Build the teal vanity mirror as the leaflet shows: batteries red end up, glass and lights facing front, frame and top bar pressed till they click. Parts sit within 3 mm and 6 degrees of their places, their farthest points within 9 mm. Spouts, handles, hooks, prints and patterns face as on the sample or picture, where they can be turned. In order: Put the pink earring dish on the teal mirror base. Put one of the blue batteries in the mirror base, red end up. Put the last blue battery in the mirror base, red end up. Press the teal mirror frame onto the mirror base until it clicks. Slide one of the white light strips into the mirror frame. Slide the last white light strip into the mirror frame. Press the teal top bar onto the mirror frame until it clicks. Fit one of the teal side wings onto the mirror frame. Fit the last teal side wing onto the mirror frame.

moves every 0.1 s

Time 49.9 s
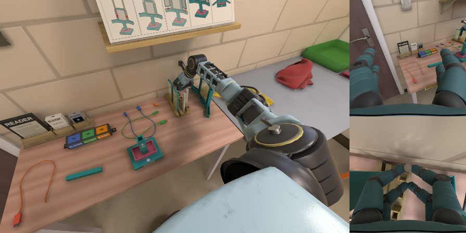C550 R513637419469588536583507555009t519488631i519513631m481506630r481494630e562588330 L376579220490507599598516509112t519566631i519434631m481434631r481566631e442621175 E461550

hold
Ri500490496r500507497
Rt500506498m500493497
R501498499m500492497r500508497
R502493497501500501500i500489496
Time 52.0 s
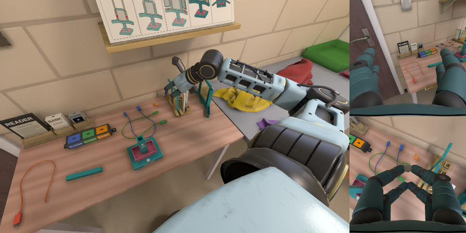C550 R499604367444575534558506581008t519488631i519513631m481506630r481494630e598574314 L376580220490507599598516509112t519566631i519434631m481434631r481566631e442621176 E461550

R470505434494483491500e493448519
R470506435495484491500e486420523
R472507436495485491500e475405522
R472508437495486491500e463409521
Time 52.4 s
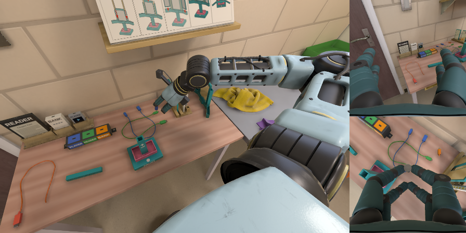C550 R490606347447582522544505590008t519488631i519513631m481506630r481494630e594554320 L376580220489507599598516509112t519566631i519434631m481434631r481566631e442621176 E461550

R472508438495486492500e454425518
R472507443496488494500e452444516
R475506448497489495500
R478505456498491496500
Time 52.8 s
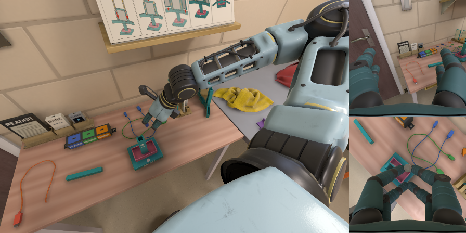C550 R482608330451587513533505594008t519488631i519513631m481506630r481494630e581533325 L376580220489507599598516509112t519566631i519434631m481434631r481566631e442621176 E461550

R482504463498493497500
R486503472499495499500
R490503480499496500500
R494502488
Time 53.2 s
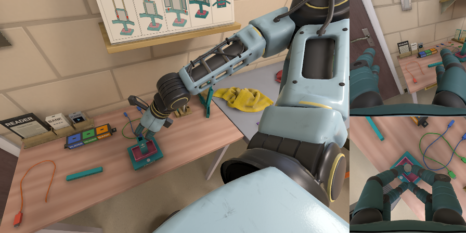C550 R477609321453588509528505596008t519488631i519513631m481506630r481494630e571526328 L376580220489507599598516509112t519566631i519434631m481434631r481566631e442621176 E461550

hold
R500501497
hold
R501500499
hold
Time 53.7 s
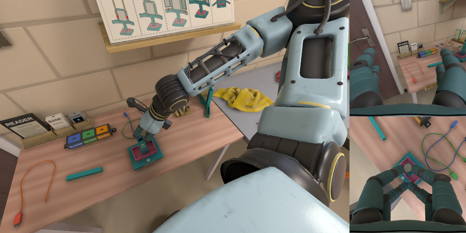C550 R476610320452588508527506596008t519488631i519513631m481506630r481494630e569526328 L376580220490507599598516509112t519566631i519434631m481434631r481566631e442621176 E461550

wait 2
R501499501
hold
R502500501
hold
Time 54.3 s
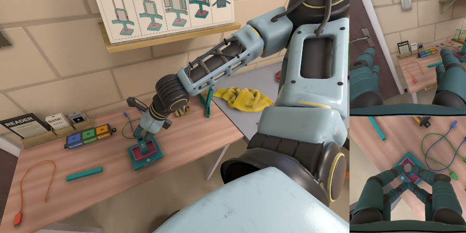C550 R476610321452588508527506596008t519488631i519513631m481506630r481494630e569526328 L376580220490507599598516509112t519566631i519434631m481434631r481566631e442621176 E461550

hold
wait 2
R500500499501500499500
R500501499
R499503499502500499500
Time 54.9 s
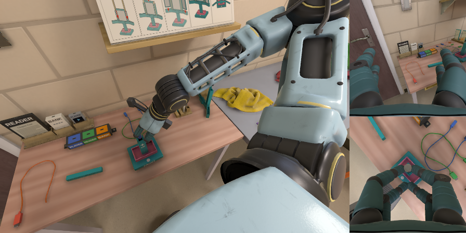C550 R476610320453588509527505596008t519488631i519513631m481506630r481494630e569526328 L376580220490507599598516509112t519566631i519434631m481434631r481566631e442621176 E461550

R499504499503500499500
R500505499503500499500
R501506499
R501506499
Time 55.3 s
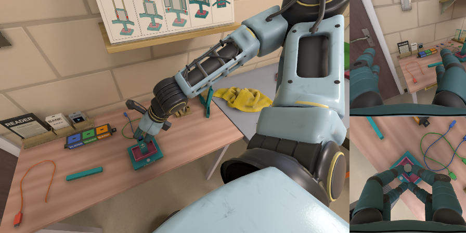C550 R476612320454588511527502596008t519488631i519513631m481506630r481494630e567525328 L376580220490507599598516509112t519566631i519434631m481434631r481566631e442621176 E461550

R501507499
R501507499
R501507499
R501507499t500509496i500483492
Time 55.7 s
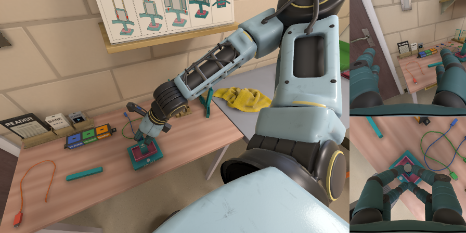C550 R476614320454588511527502596008t519488631i519513631m481506630r481494630e565526329 L376580220490507599598516509112t519566631i519434631m481434631r481566631e442621176 E461550

R501507499
R501507500
R501507500
R501507500
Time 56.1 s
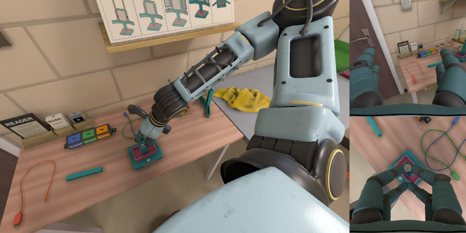C550 R476616320454588511527502596008t519488630i519512631m481506630r481494630e564527330 L376580220490507599598516509112t519566631i519434631m481434631r481566631e442621176 E461550

R501506499
R501507499
R501507499
R501507500
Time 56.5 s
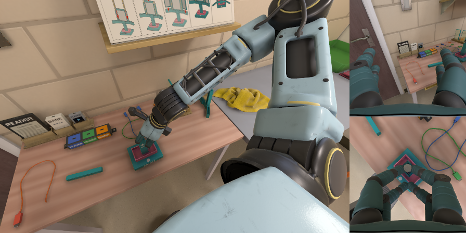C550 R476619320454588511527502596008t519488630i519512631m481506630r481494630e564528331 L376580220490507599598516509112t519566631i519434631m481434631r481566631e442621176 E461550

R501507500
Rt500504499i500491497m500493497r500507497
Rt500499500i500500501m500499500r500499500
Rt500498500i500502500m500502500r500498500
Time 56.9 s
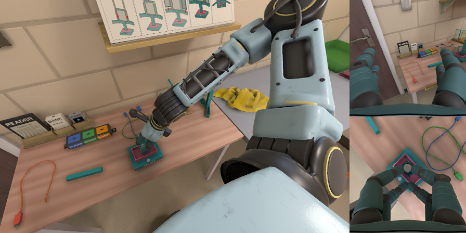C550 R476620320454588511527502596010t519487631i519513631m481506630r481494630e563529332 L376580220490507599598516509112t519566631i519434631m481434631r481566631e442621176 E461550

Rt500496500i500504500m500504500r500496500
Rt500491500i500509499m500513500r500488500
hold
Rt500496500i500505500m500511501r500490501
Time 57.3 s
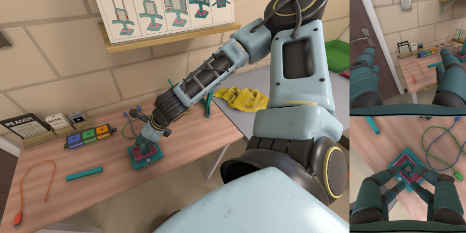C550 R476620320454588511527502596021t519481631i519518631m481512630r481487630e563530332 L376580220490507599598516509112t519566631i519434631m481434631r481566631e442621176 E461550

Ri500501500
Rr500497500
Rr500498500
hold
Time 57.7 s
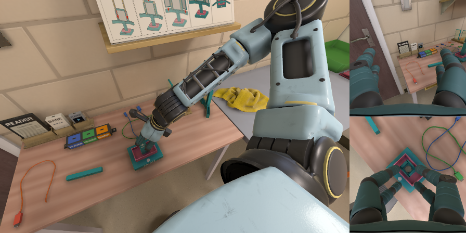C550 R476620320454588511527502596026t519479631i519521631m481520631r481479631e563530332 L376580220490507599598516509112t519566631i519434631m481434631r481566631e442621176 E461550

hold
R503493499
R506488500500501500500
R512484508500503500500
R518485519500506500500t500498500i500502500m500503500r500498500
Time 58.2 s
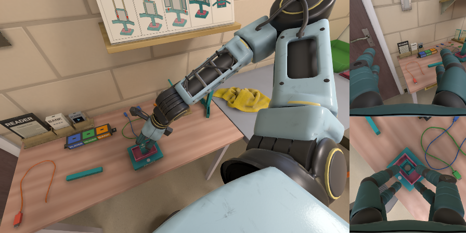C550 R478618321454588512528502596026t519479631i519521631m481520631r481479631e566529330 L376580220490507599598516509112t519566631i519434631m481434631r481566631e442621176 E461550

R525486533501510500500
R531487543501513501500
R536486550502516502500m500501500
R540486553502517503500e561539476
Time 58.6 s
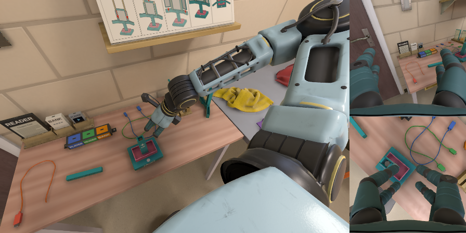C550 R486613333455587518539502592029t519477631i519523631m481523631r481477631e580533326 L376580220490507599598516509112t519566631i519434631m481434631r481566631e442621176 E461550

R542486552503518504500e553536473
R542486549503518504500e539512471
R543486548504518504500e524483469
R545485550504519504500e514465468
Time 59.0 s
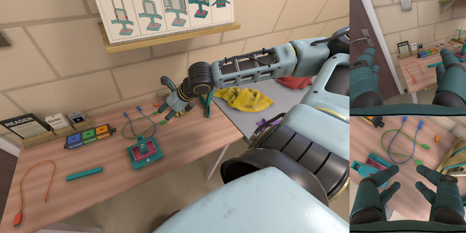C550 R497610347455585527553502585030t519477631i519523631m481523631r481477631e594539317 L376580220490507599598516509112t519566631i519434631m481434631r481566631e442621175 E461550

R549484551505521504500
R551483552505522504500
R551484551506522504500
R551486551506522504500
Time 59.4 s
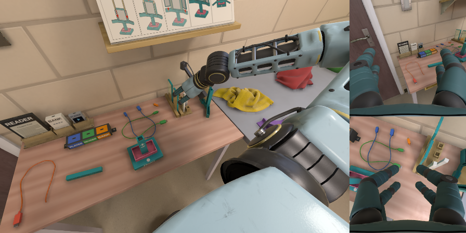C550 R513604365458581541572501570030t519477631i519523631m481523631r481477631e597528308 L376579220490507599598516509112t519566631i519434631m481434631r481566631e442621176 E461550

R551489551506522504500
R550493551506521503500
R549497550506521502500
R548501549506520502500e502505502
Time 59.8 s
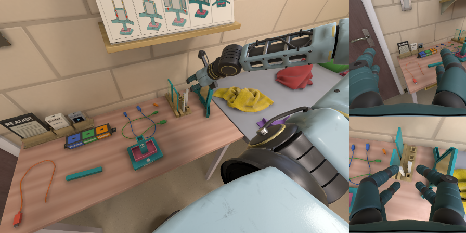C550 R529602381466577554585501552030t519477631i519523631m481523631r481477631e598526304 L376579220490507599598516509112t519566631i519434631m481434631r481566631e442621176 E461550

R544504545506519502500e501508506
R540507540506517501500
R534509534505515500500
R529510528504513500500
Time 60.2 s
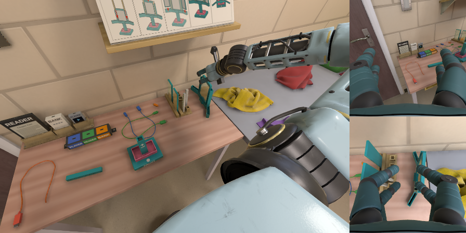C550 R542604394476573564594500535030t519477631i519523631m481523631r481477631e599529306 L376580220490507599598516509112t519566631i519434631m481434631r481566631e442621176 E461550

R522511522503510500500
R515510516503508500500
R509507509502505500500
hold
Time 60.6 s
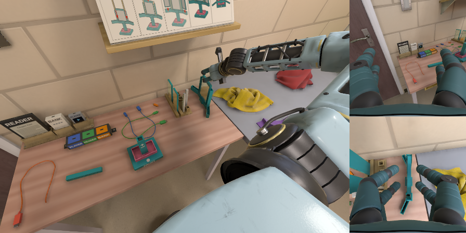C550 R547607400481571568596500527030t519477631i519523631m481523631r481477631e599534308 L376580220490507599598516509112t519566631i519434631m481434631r481566631e442621175 E461550

hold
hold
hold
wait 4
R499505500t500502499i500496499m500495499r500504499
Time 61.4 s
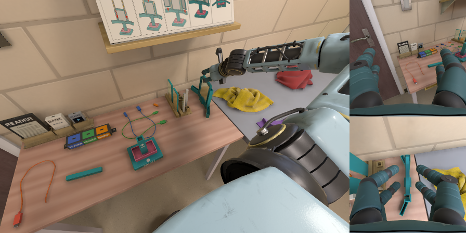C550 R548607400483571569597500525030t519477631i519523631m481523631r481477631e599534308 L376580220490507599598516509112t519566631i519434631m481434631r481566631e442621176 E461550

R499512501t500512496i500481494m500480493r500519494
R498520504t500504499i500493498m500492498r500507498
R498525506t500514495i500479491m500478491r500522491
R498527506t500500501i500499501m500500501r500501501
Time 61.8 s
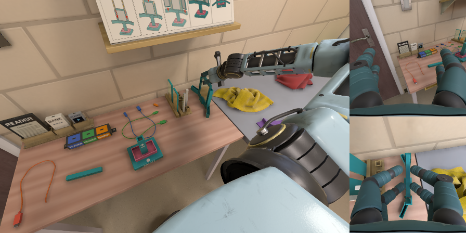C550 R548611401482571568597500525012t519484629i519512628m481511628r481488628e599538310 L376580220490507599598516509112t519566631i519434631m481434631r481566631e442621176 E461550

R498526505t500496503i500508504m500510504r500492504
R498528506t500492504m500512505r500489505
R498521507t500500502i500502503m500508503r500492503
R500511503t500504500i500498501m500502501r500497501
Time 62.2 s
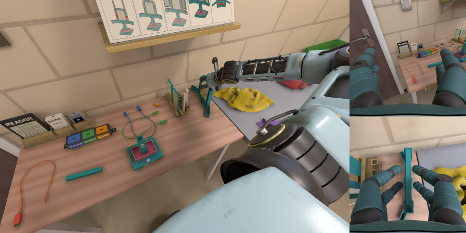C550 R547620403483571568597500525018t519482631i519516631m481520631r481481632e599544313 L376580220490507599598516509112t519566631i519434631m481434631r481566631e442621175 E461550

R500504499t500505500r500501500
Rt500505500i500496500
Rt500504500i500495500
Rt500505500i500498500
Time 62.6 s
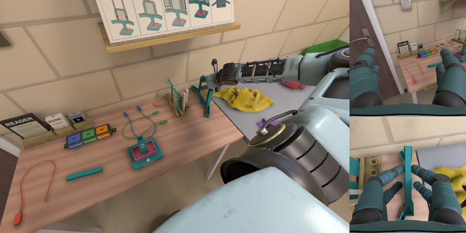C550 R547621404482571569597500525009t519488631i519513631m481519631r481482632e599546314 L376580220490507599598516509112t519566631i519434631m481434631r481566631e442621176 E461550

Rt500501499i500498499m500498499r500503499
Rt500511494i500482491m500481492r500520492
Rt500521487i500467478m500465481r500535480
R500495499t500528482i500459468m500459472r500540471
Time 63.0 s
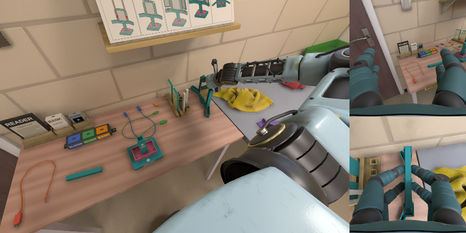C550 R547621404482571568597500525004t519490630i519511630m481511629r481490629e599546313 L376580220490507599598516509112t519566631i519434631m481434631r481566631e442621175 E461550

R500489498500499501500m500466476r500534475
R500482495501497501500
R501477491502495501500
R500475488503494501500
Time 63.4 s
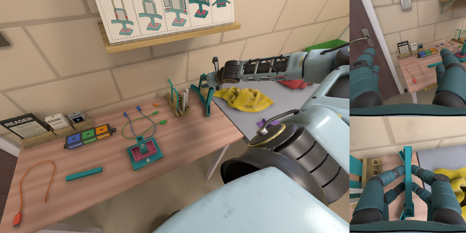C550 R547617403480570568596500527003t519491629i519510630m481510628r481491629e599542312 L376580220490507599598516509112t519566631i519434631m481434631r481566631e442621175 E461550

R501478487503494501500
R500485490
hold
hold
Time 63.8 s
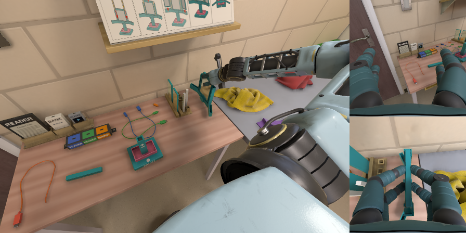C550 R547612400476568569595500532003t519491629i519510630m481510628r481491629e600537309 L376580220490507599598516509112t519566631i519434631m481434631r481566631e442621175 E461550

hold
hold
hold
Re505509497
Re508516496
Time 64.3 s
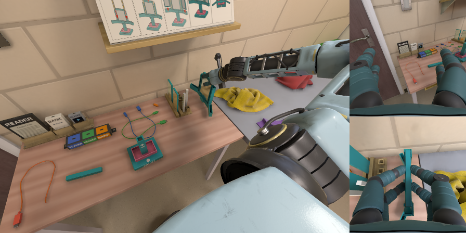C550 R547612400476568569595500532003t519491629i519510630m481510628r481491629e600537308 L376580220490507599598516509112t519566631i519434631m481434631r481566631e442621175 E461550

R500498498e510522495
Re510521494
R500498498501500500500e509520494
Re508519494
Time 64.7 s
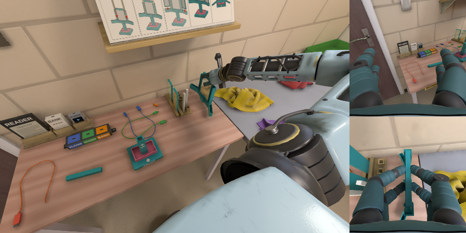C550 R547612400476568569595500532003t519491629i519510630m481510628r481491629e603543307 L376579220490507599598516509112t519566631i519434631m481434631r481566631e442621175 E461550

R499494495501499500500
R499489492502497501500
R499481486503494501500
R498474481504491502500
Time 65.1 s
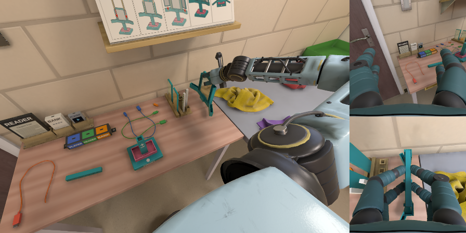C550 R547610399475567569594500534003t519491629i519510630m481510628r481491629e605545304 L376579220490507599598516509112t519566631i519434631m481434631r481566631e442621175 E461550

R497466474505488502500e509479472
R495460468505485503500
R492454463505482503500
R488450460505479504500e505470458
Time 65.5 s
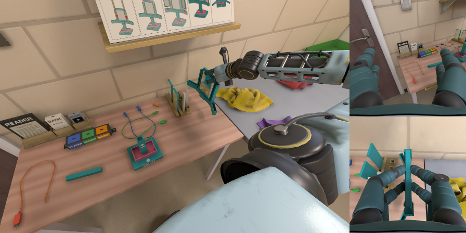C550 R545599390463563568588500547003t519491629i519510630m481510628r481491629e608537294 L376579220490507599598516509112t519566631i519434631m481434631r481566631e442621175 E461550

R482450459505477504500
R476452459504475504500t500525484i500460467
R471459458503474503500
R466465459501473502500
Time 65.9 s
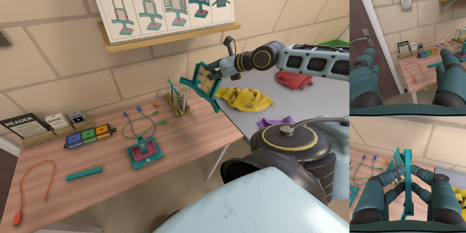C550 R539585378446559560574500567003t518491629i519510630m481510628r481491629e611536283 L376579220490507599598516509112t519566631i519434631m481434631r481566631e442621176 E461550

R462472459500473501500
R459477460499473500500
R456482460499473499500
R454487461499473498500
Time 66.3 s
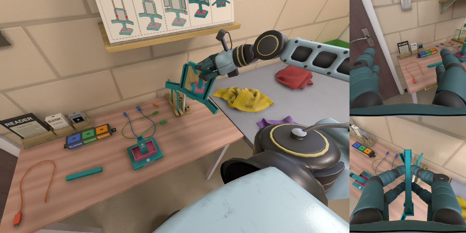C550 R528578367433559545556501583003t518491629i519510630m481510628r481491629e612543283 L376579220490507599598516509112t519566631i519434631m481434631r481566631e442621176 E461550

R453492461499473497500
R452495461499473497500
R452498461499474497500
R452501461499474497500
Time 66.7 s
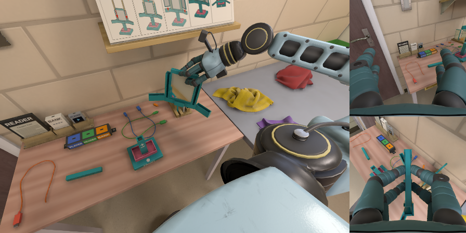C550 R512576354425562521528500596003t518491629i519510630m481510628r481491629e611546292 L376579220490507599598516509112t519566631i519434631m481434631r481566631e442621175 E461550

R452503461500474497500
R452505461500474497500
R452506461500474497500
R452508461500475498500
